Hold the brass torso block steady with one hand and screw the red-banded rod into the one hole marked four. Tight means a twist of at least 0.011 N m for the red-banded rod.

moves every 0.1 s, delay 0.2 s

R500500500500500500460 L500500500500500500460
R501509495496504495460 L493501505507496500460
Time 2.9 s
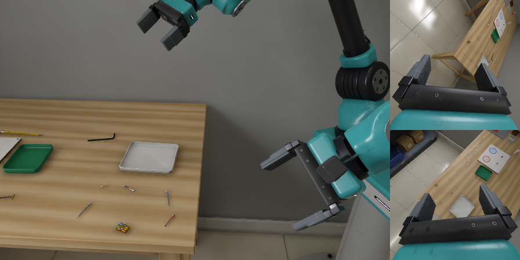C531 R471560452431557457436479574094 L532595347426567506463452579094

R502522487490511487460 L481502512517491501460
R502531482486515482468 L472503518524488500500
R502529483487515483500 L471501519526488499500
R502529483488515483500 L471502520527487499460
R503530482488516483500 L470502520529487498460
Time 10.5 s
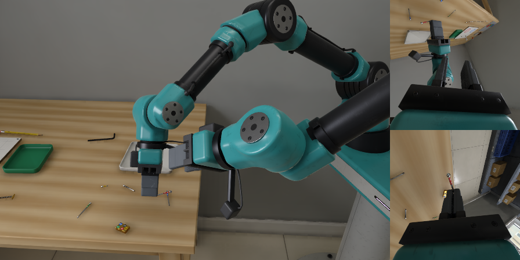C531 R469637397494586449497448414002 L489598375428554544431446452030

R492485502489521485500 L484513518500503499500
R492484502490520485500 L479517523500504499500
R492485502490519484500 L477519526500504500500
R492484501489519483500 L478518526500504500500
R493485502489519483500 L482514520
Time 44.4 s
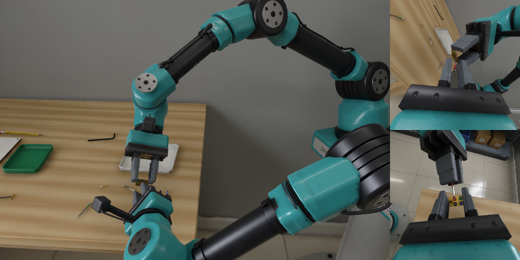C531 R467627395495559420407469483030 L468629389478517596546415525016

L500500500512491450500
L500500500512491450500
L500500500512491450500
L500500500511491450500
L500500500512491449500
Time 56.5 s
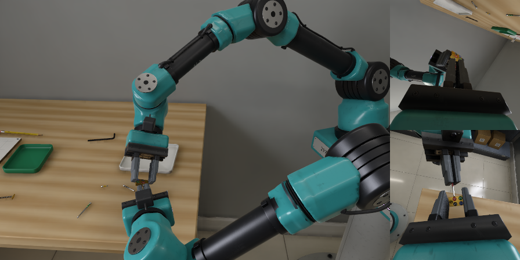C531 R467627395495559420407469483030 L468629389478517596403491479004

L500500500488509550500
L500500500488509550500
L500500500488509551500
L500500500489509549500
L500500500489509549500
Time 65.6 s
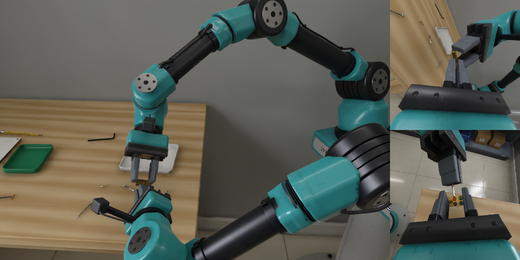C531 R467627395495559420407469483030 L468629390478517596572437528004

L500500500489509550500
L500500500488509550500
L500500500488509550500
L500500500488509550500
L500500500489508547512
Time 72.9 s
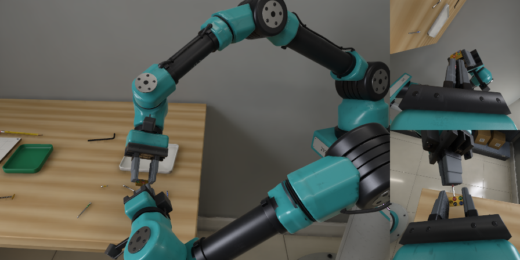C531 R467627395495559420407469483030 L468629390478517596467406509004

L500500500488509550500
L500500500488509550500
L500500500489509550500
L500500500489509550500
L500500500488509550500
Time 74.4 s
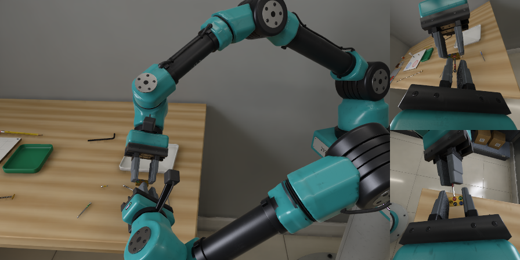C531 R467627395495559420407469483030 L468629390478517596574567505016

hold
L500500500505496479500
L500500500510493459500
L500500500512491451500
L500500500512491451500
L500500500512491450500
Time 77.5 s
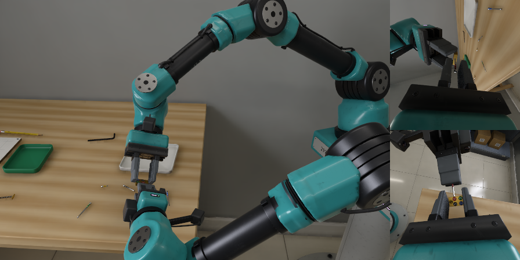C531 R467627395495559420407469483030 L468629390478517596500598482016

L500500500507495470500
hold
hold
hold
L500500500500499500493
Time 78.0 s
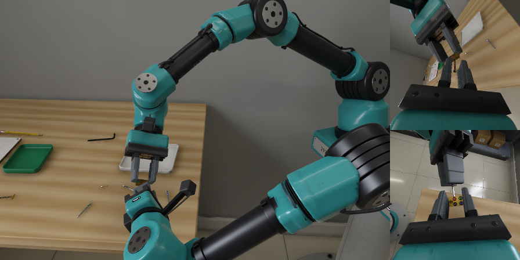C531 R467627395495559420407469483030 L468629390478517596543590494016

hold
L500500500500500500495
L500500500500501500497
L500500500500500500497
hold
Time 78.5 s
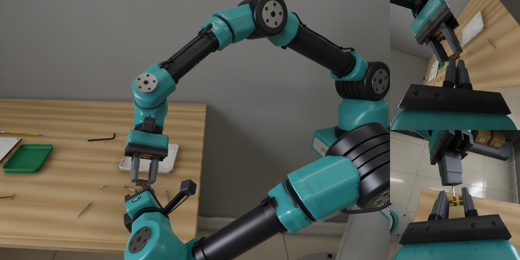C531 R467627395495559420407469483030 L468629390478517596543590494005

hold
hold
L500500500498502511500
L500500500493506531500
L500500500489508545500
L500500500488509550500
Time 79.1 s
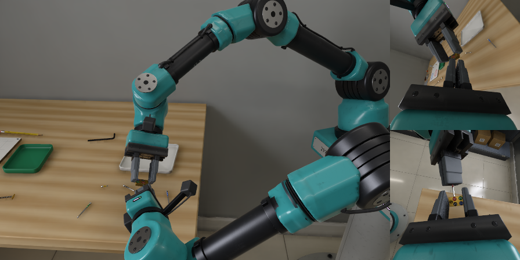C531 R467627395495559420407469483030 L468629390478517596523597489004

L500500500488509551500
L500500500488509550500
L500500500488509549500
L500500500488509550500
L500500500489509550500
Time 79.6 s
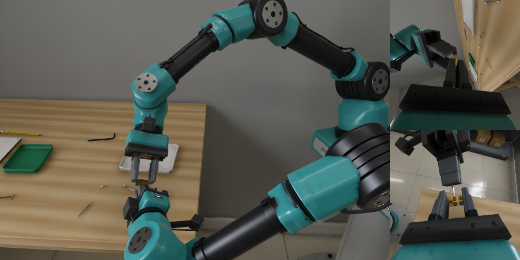C531 R467627395495559420407469483030 L468629390478517596441576473004

L500500500488509550500
L500500500488509550500
L500500500488509550500
L500500500489509549500
L500500500488509550500
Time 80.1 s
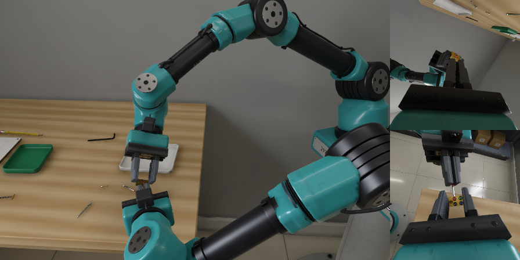C531 R467627395495559420407469483030 L468629390478517596403491479004

L500500500488509549500
L500500500489509550500
L500500500489509550500
L500500500488508550500
L500500500488508550500
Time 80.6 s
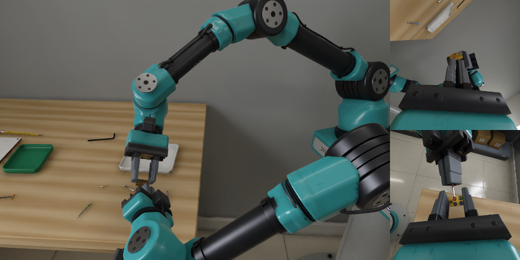C531 R467627395495559420407469483030 L468629390478517596451413504004

L500500500488509550500
L500500500489509549500
L500500500488509550500
L500500500488509550500
L500500500488509550500
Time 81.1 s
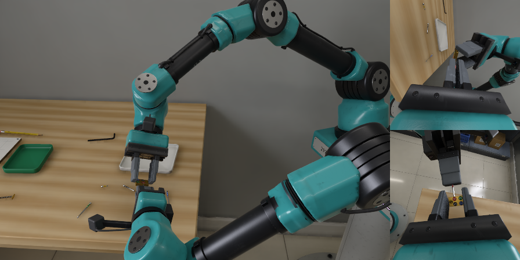C531 R467627395495559420407469483030 L468629390478517596542413525004

L500500500489509549500
L500500500488509550500
L500500500488509550500
L500500500488509549500
L500500500488509550500
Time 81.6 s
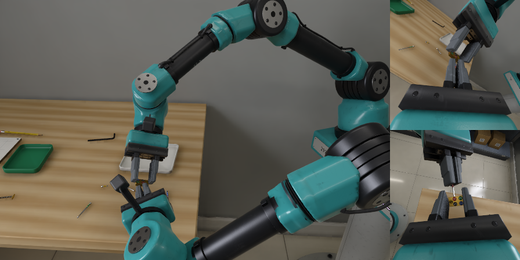C531 R467627395495559420407469483030 L468629390477517596596489525004

L500500500488509550500
L500500500491507539512
L500500500496504519500
hold
hold
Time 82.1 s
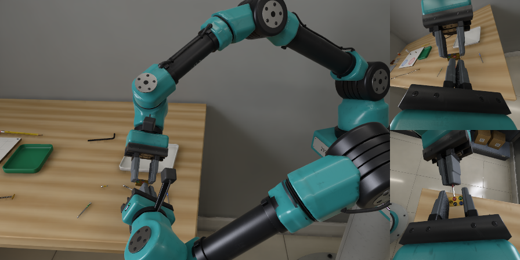C531 R467627395495559420407469483030 L468629390477517596574567506012

hold
hold
L500500500505496479500
L500500500510492458500
L500500500511491450500
L500500500512491450500
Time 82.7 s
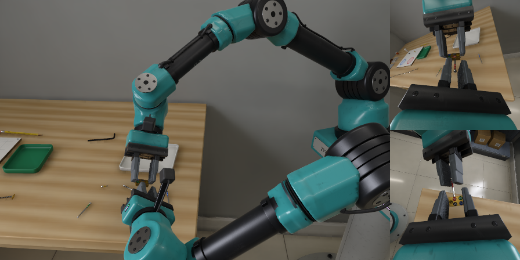C531 R467627395495559420407469483030 L468629390477517596590541514016

L500500500512491450500
L500500500512491450500
L500500500512491451500
L500500500512491451500
L500500500512492450500
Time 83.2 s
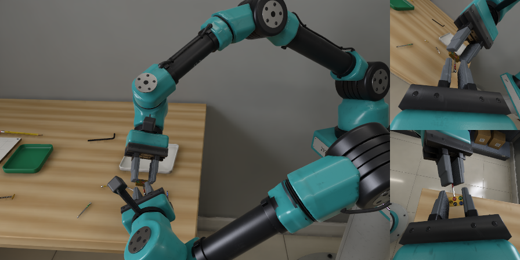C531 R467627395495559420407469483030 L468629390477517596581449528016

L500500500512492450500
L500500500511491451500
L500500500511491450500
L500500500512491450500
L500500500512491451500
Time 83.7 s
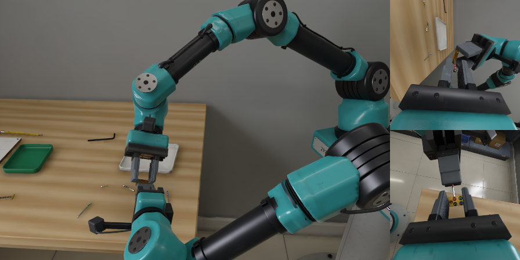C531 R467627395495559420407469483030 L468629390478517596500402517016

L500500500511491451500
L500500500511492451500
L500500500512491450500
L500500500512491450500
L500500500512491450500
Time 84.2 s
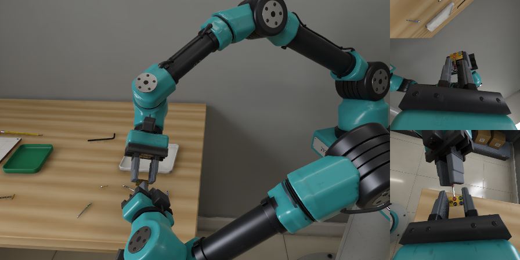C531 R467627395495559420407469483030 L468629390478517596419441491016

L500500500511492451500
L500500500512491450500
L500500500512491450500
L500500500512491450500
L500500500511491451500
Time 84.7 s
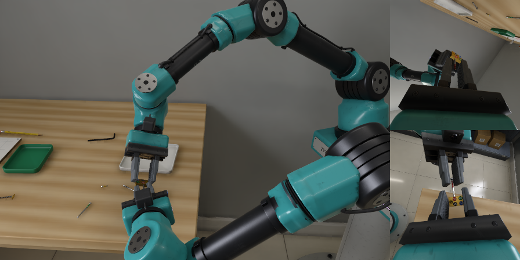C531 R467627395495559420407469483030 L468629390478517596410534473016

L500500500512491450500
L500500500512491450500
L500501500512492450500
L500500500512491450500
L500500500512491449500
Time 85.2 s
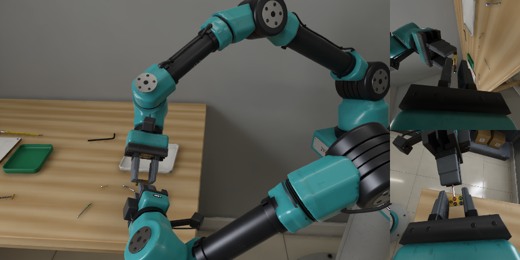C531 R467627395495559420407469483030 L468629390478517596479595478016

L500499500511492454500
L500501500507495471500
L500500500
hold
hold
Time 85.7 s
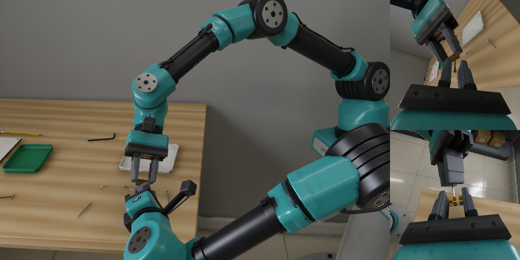C531 R467627395495559420407469483030 L468629390478517596543590494016

L500500500500500500493
hold
L500500500500500500495
L500500500500500500497
L500500500500500500497
hold
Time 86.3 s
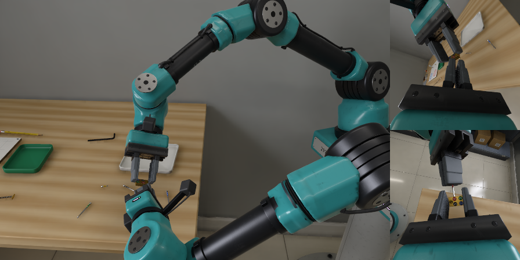C531 R467627395495559420407469483030 L468629390478517596543590494005

hold
hold
L500500500497502511500
L500500500493505531500
L500500500489508546500
L500500500488509550500
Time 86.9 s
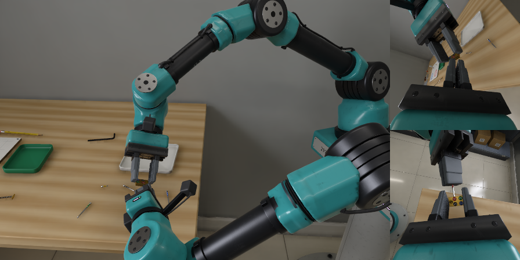C531 R467627395495559420407469483030 L468629390478517596531594491004

L500500500488509550500
L500500500488509550500
L500500500488509549500
L500500500488509550500
L500500500489509550500
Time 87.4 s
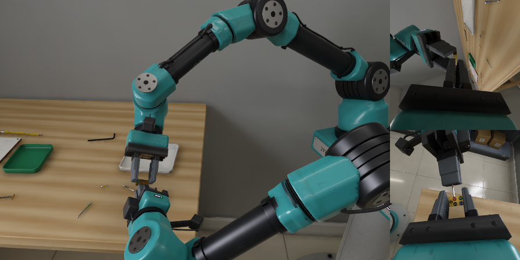C531 R467627395495559420407469483030 L468629390478517596434570472004

L500500500489509549500
L500500500488509549500
L500500500488509550500
L500500500488509550500
L500500500488509550500
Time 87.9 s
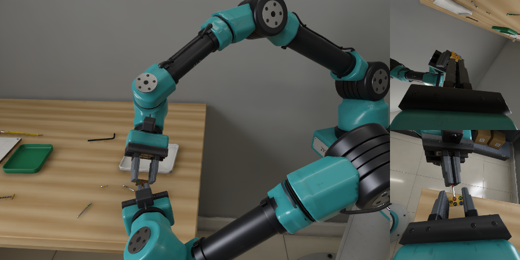C531 R467627395495559420407469483030 L468629390478517596403491479004

L500500500489509550500
L500500500489509550500
L500500500488509550500
L500500500488508550500
L500500500488509551500
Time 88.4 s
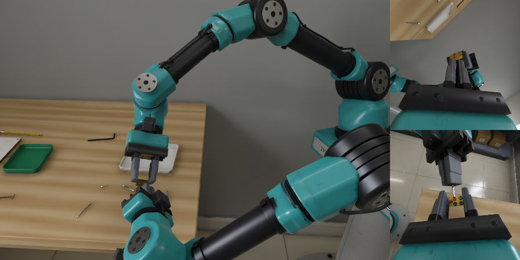C531 R467627395495559420407469483030 L468629390478517596450414504004

L500500500488509551500
L500500500489509550500
L500500500489509549500
L500500500488509549500
L500500500488509551500
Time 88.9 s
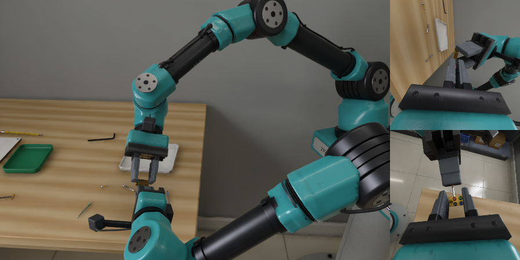C531 R467627395495559420407469483030 L468629390478517596542413525004

L500500500489509550500
L500500500488509550500
L500500500488509550500
L500500500488509550500
L500500500489509550500
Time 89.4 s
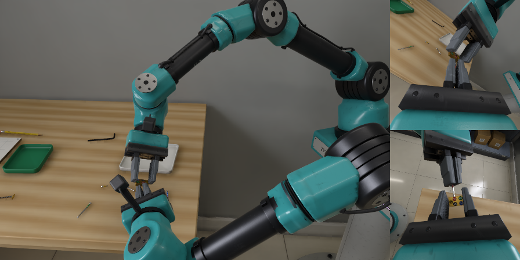C531 R467627395495559420407469483030 L468629390478517596596489524004

L500500500489509549500
L500500500491507538511
L500500500495503518500
hold
L500500500500500500500
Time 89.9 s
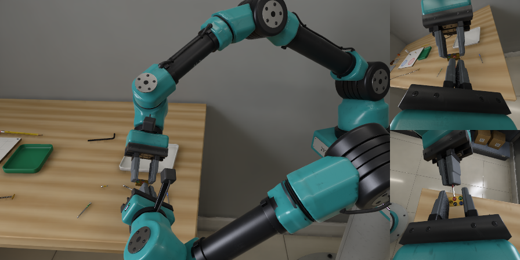C531 R467627395495559420407469483030 L468629390478517596574567505015

hold
hold
L502499491500499500525
L504497481500497500540
L506494471500496498539
R499501500500501500500 L508492466501495496500
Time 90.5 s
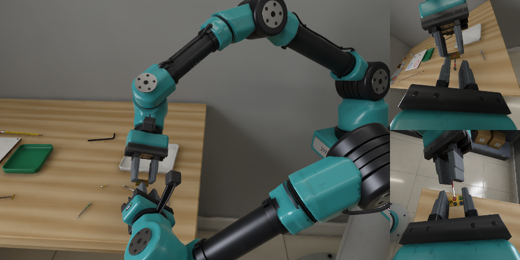C531 R467627395495559420407469483030 L469629384475517595574567508034

R494509501503506496500 L509488460502493492500
R489519502506512492500 L510485458503491488500
R486526502507516490500 L510483458504491486500
R483528502507519489500 L510484460505491486500
R482529502507521490500 L508488467504493489500
